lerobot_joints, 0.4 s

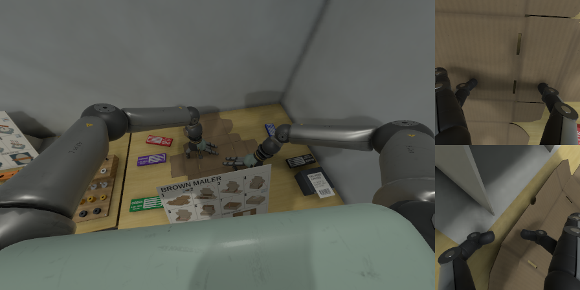R joints 66 52 -105 101 -45 8 79, 394 -153 821, -17 50 -85, 60 73 32, 41, tips 0 -30 129, 23 101 131, 0 29 130, -23 101 131. L joints 77 9 -114 68 -61 -2 67, 544 56 799, -1 -1 -100, -11 99 0, 109, tips 0 65 145, 23 -100 132, 0 -62 146, -23 -103 129. Torso joints 824. Base. Head -6 57. Camera 121 -9 1538, 54 -5 -84, -10 -100 0
{"right_j1.pos": 66.0, "right_j2.pos": 51.6, "right_j3.pos": -104.6, "right_j4.pos": 101.5, "right_j5.pos": -45.0, "right_j6.pos": 7.7, "right_j7.pos": 79.3, "right_grip.pos": 32, "right_thumb_x.pos": 0.0, "right_thumb_y.pos": -29.9, "right_thumb_z.pos": 129.0, "right_index_x.pos": 23.0, "right_index_y.pos": 101.0, "right_index_z.pos": 130.7, "right_middle_x.pos": 0.0, "right_middle_y.pos": 28.6, "right_middle_z.pos": 130.5, "right_ring_x.pos": -23.0, "right_ring_y.pos": 101.0, "right_ring_z.pos": 130.7, "left_j1.pos": 76.9, "left_j2.pos": 9.1, "left_j3.pos": -114.3, "left_j4.pos": 67.7, "left_j5.pos": -60.7, "left_j6.pos": -2.0, "left_j7.pos": 67.4, "left_grip.pos": 86, "left_thumb_x.pos": 0.0, "left_thumb_y.pos": 64.9, "left_thumb_z.pos": 144.6, "left_index_x.pos": 23.0, "left_index_y.pos": -99.9, "left_index_z.pos": 131.7, "left_middle_x.pos": 0.0, "left_middle_y.pos": -61.8, "left_middle_z.pos": 146.1, "left_ring_x.pos": -23.0, "left_ring_y.pos": -103.0, "left_ring_z.pos": 128.6, "t1.pos": 824.0, "forward.pos": 0.0, "left.pos": 0.0, "turn_left.pos": 0.0, "pan.pos": -5.5, "tilt.pos": 56.9}

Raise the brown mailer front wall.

{"right_j1.pos": 64.8, "right_j2.pos": 51.3, "right_j3.pos": -103.8, "right_j4.pos": 100.8, "right_j5.pos": -43.8, "right_j6.pos": 8.0, "right_j7.pos": 81.9, "right_grip.pos": 34, "right_thumb_x.pos": 0.0, "right_thumb_y.pos": -31.3, "right_thumb_z.pos": 129.3, "right_index_x.pos": 23.0, "right_index_y.pos": 103.0, "right_index_z.pos": 128.7, "right_middle_x.pos": 0.0, "right_middle_y.pos": 30.0, "right_middle_z.pos": 130.4, "right_ring_x.pos": -23.0, "right_ring_y.pos": 103.0, "right_ring_z.pos": 128.7, "left_j1.pos": 75.9, "left_j2.pos": 8.2, "left_j3.pos": -114.9, "left_j4.pos": 65.8, "left_j5.pos": -60.3, "left_j6.pos": -1.9, "left_j7.pos": 67.1, "left_grip.pos": 89, "left_thumb_x.pos": 0.0, "left_thumb_y.pos": 64.6, "left_thumb_z.pos": 144.8, "left_index_x.pos": 23.0, "left_index_y.pos": -102.3, "left_index_z.pos": 129.1, "left_middle_x.pos": 0.0, "left_middle_y.pos": -64.0, "left_middle_z.pos": 146.9, "left_ring_x.pos": -23.0, "left_ring_y.pos": -102.4, "left_ring_z.pos": 129.0, "t1.pos": 823.0, "forward.pos": 0.0, "left.pos": 0.0, "turn_left.pos": 0.0, "pan.pos": -5.5, "tilt.pos": 56.9}
